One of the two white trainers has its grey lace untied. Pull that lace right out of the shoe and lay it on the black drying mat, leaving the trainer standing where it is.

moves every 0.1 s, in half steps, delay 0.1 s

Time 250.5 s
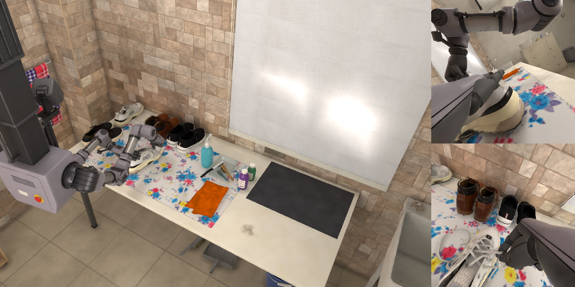C539 R404859682474596502560515578000t511547623i520548625m505545562r488543556l472540551e369836592 L363879662541586471417549527030t557397574i530356596m505347602r480355597l456378584e291840613

Li495506507r506515514l501502504
R504492500i499484493 Li494508510r506515514l501502504
R506496505495500506500t505506498i499491496m500499503r500499502l500499502 Li495507508r506515514
R507498507491500509500t504494500i500505500m500498507r500497506l500499504 Li495507508r506515514l501504505
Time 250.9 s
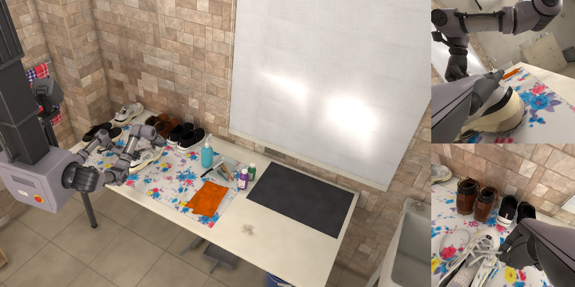C539 R404859682474596502560515578000t511547623i521549625m505545562r488543556l472540551e369836592 L363879662541586471417549527030t557397574i530356596m505347602r480355597l455376583e292840613

R508496505493502507500t503486501i501513501m500499507r500498506l501498508 Li495507508r506515514
Rt503485502i501513501m500500506r500499506 Li495507508r506514514
Ri501508500m500500506r500500505 Li495507508r506514513l501503504
Rt501498501i500499500 Li495507508r506514513l501504504
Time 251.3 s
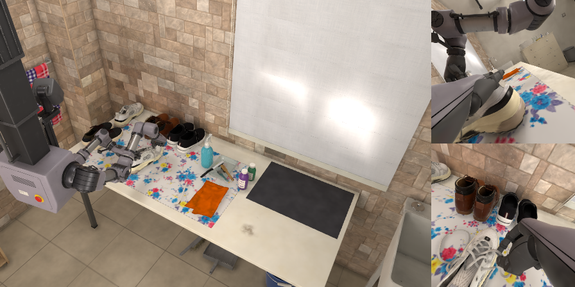C539 R405858683470595498560521577003t515534624i522561626m505543570r489540563l473538559e372833595 L363879663541586471417549527030t557397574i530357597m505347602r480356598l456377585e291840613

Rt500506500i499493499m500500503 Li495507508r506514513l501503504
Ri499494500 Li495507508r506514513
Rt500506500i499494500 Li495507508r506514512l501503504
Rt500505500i499495500 Li495507508r506513512l501503504
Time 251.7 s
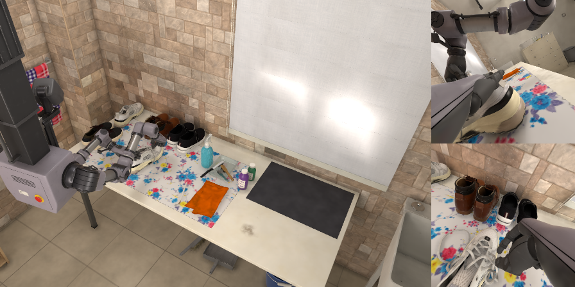C539 R405858683469595498560521577000t515537625i521556626m505543574r489540566l473538559e372833595 L363879663541586471417549527030t557397574i530357597m505347602r480356598l455377584e291840613

Rt500502500 Li495507507r506513512l501504504
Rt501507498i500493497m500500499 Li495507507r506513512l502504505
Rt501513496i499487495m500500497r500500497l500500498 Li495507507r506513512
Rt502518493i498482492 Lt495499500i495506507r506513512l502504504
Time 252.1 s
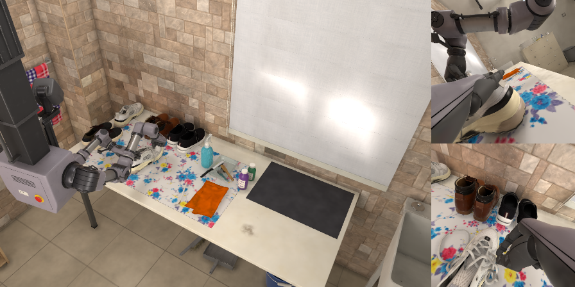C539 R405858683469595498560521577000t515541624i521551625m505543574r489540566l473538559e372833595 L363879663541586471417549527029t557396574i530358598m505347602r480356598l456377585e291840613

Rt501508497i499492497m500500497r500500497l500500497 Li495505506r506513512l501503504
Rt502503499i500496499m500500497r500500497 Li495505506r506512512l501504504
Ri500497499m500500497l500500498 Lt495498500i495506506r506512512l502504504
Rt502503499i500497499m500500497r500501497l500501498 Lt499500500i495506506r506512512l501504504
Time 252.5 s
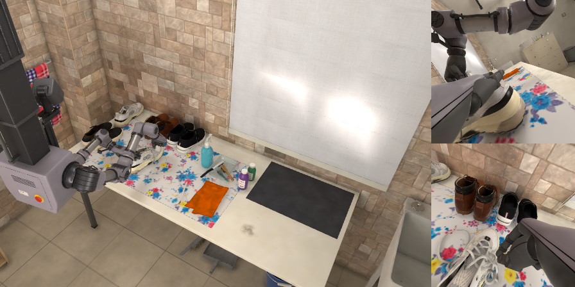C539 R405858683469595498560521577000t513542624i521551626m505543570r489540561l473538556e372833595 L363879663541587471417548527030t556397574i530357597m505347602r480356598l456377585e292840613

Rr500501499 Li495505506r506512512l502504504
Lt498499500i495504505r506513512l502505505
Lt499500500i495505506r506513512l502505505
Lt494498500i495505506r506513512l502505505
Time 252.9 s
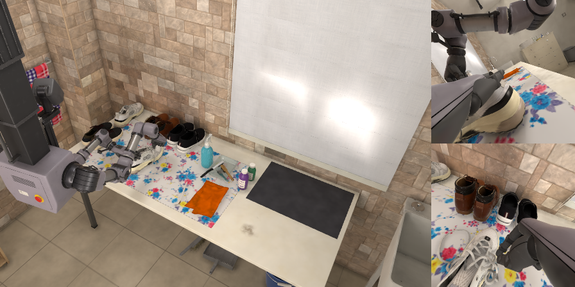C539 R405858683469595498560521577000t514542624i521551626m505543568r488541560l473539554e371833595 L363879663541587471417548527030t557397574i530357597m505347602r480355598l456379586e292840613

Li495505506r506512512
Li495505506r506512512
Rm500500501 Lt499500500i495505506r506512512
Ri500497499l500500501 Li495505506r506512512l501503504
Rt501500499i500501500m500500502r500499502l500500502 Li495505506r506512512l501503504
Rt501494499i501507500m500500504r500499504l500499504 Lt494497500i495505506r506512512
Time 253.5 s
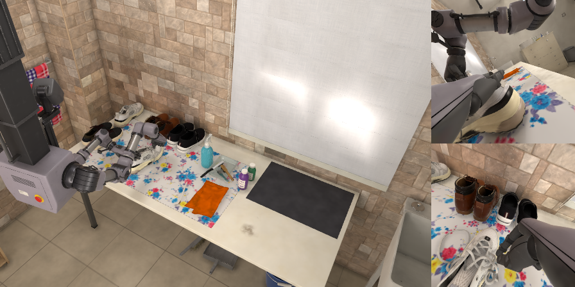C539 R405858683469595498560521577000t514542624i521551626m505543568r488541560l473539554e371833595 L363879663541587471417548527031t557397574i530357597m505347602r480355598l456380586e292840613

Rt501491500i501510501m500500506r500499505l500499504 Li495506506r506512512l501503504
Ri501509500r500500504l500499503 Li495506507r506512512l501503504
Lt495499500i495505506r506512512l501503504
R496504496500502500500i500501499r500500501 Li495505506r506512512
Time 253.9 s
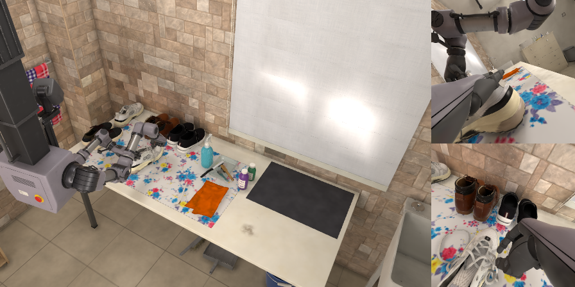C539 R405858683469595498560521577003t515533624i522560626m505543574r489540565l473538559e371833595 L363879663541587471417548527029t557396574i530357597m505347602r480355598l456378585e292840613

R493510487500514498500 Li495505506r506512511
R490516481502528496500i500499500 Lt493498500i495506506r506512511
R488524481502532496500t500501500 Lt495498500i495505506r506512511
R490528485502526496500 Li495505506r506512511
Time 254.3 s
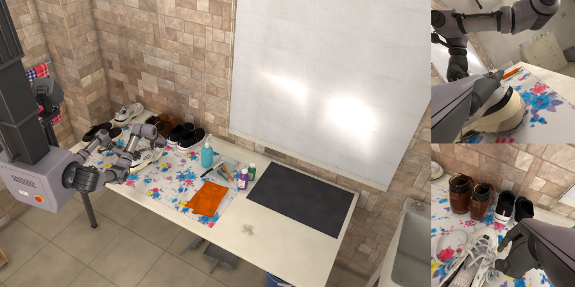C539 R405860681471596502568519571004t515533624i522560625m505543574r489540566l473537559e369835593 L363879663541587472417548527030t556397574i530357597m505347602r480356598l456377585e292840613

R493534491502514498500 Li495505506r506512511
R494536495 Lt493498501i495505506r506512511l501504504
R496530498 Lt495499501i495505506r506512512
R496520498 Li495505506r506511511l501504505
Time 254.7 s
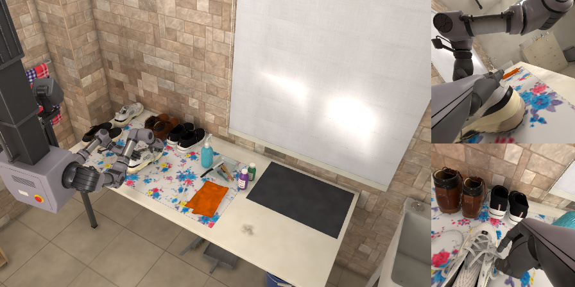C539 R404867680473596507576517563003t515534624i522560626m505543574r489540566l473537559e365839590 L363879663541587471417548527030t556397574i530357597m505347602r480356598l456378585e292840613

R496512498 Li495505506r506512512l501503504
Li495505506r506512512l501504504
Lt493497499i495505506r506512512
Rt500501500i500498500 Li495505506r506512511
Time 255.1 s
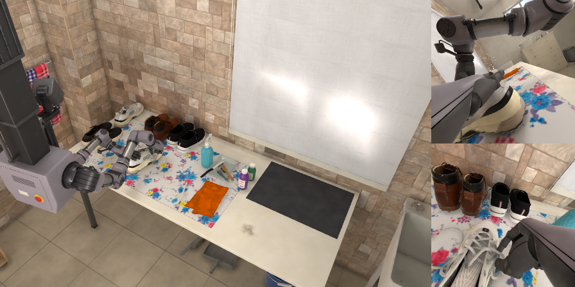C539 R403868680473596507576517563003t515534624i522560626m505543574r489540566l473537559e365840590 L363879663541587471417548527030t556397575i530357597m505347602r480356598l456378585e292840613

Rt500504500i499495500 Li495506506r506512511l501504504
Lt495498500i495506507r506512511l502504505
Rt500504500i499495500 Li495506507r506512512l502504505
Rt500503500i499495500 Li495505507r506512512
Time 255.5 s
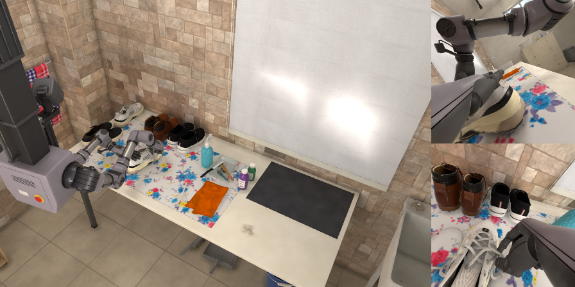C539 R404868680473596507576517563000t515536624i521556626m505543574r489540566l473537559e365840590 L363879663541587471417548527029t556396574i530357597m505347602r480356597l456379586e292840613

Rt500503501i499495500 Li495505507r506512512l501503504
Rt500503500i499494499 Lt495499501i494506507r506512512l501503504
Rt500504500i499494498 Li494506508r506511511
Rt500507499 Li494507509r506511511l501503504
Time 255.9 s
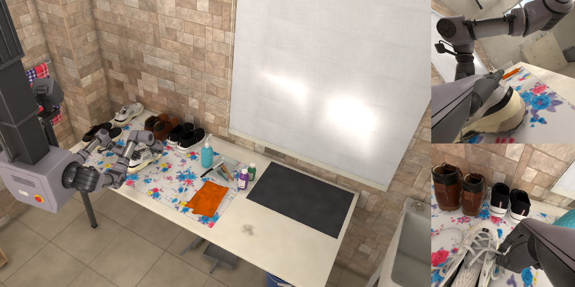C539 R403868680473596507576517563000t515540625i521551626m505543574r489540566l473537559e365840590 L363879663541587471417549527031t557397574i531354594m505347602r480356599l456378586e292840613

Li494508509r506510510l501503503
Li494508509r506510510l501504504
Rt501504499i500497499 Li494507508r506510510l502505505
Rt502510496i499490496m500500498r500500499l500500499 Li494507507r506510510l501503504
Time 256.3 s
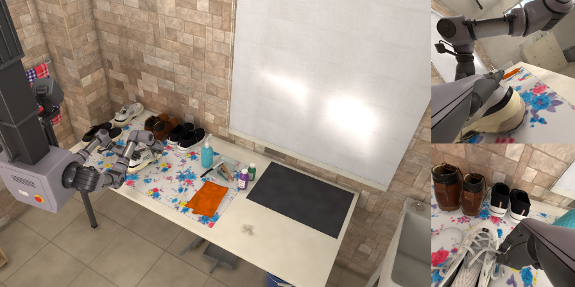C539 R403868680473596507576517563000t514542625i521551626m505543574r489540566l473537559e365840590 L363879663541587471417548527030t557397575i530357597m505347602r480356598l456378585e291840613

R498500498t503516494i499484493m500500497r500500497l500500497 Lt495498499i494507507r506510510l501503503
R498488500498494500500t503518493i499482492m500500497 Li494507507r506510510l501503503
R500472502498486500500m500500497r500500497 Li495506506r506510510l501503504
R500464504500482500500m500500497r500500497l500500498 Lt497499500i495507507r506510510l501503504
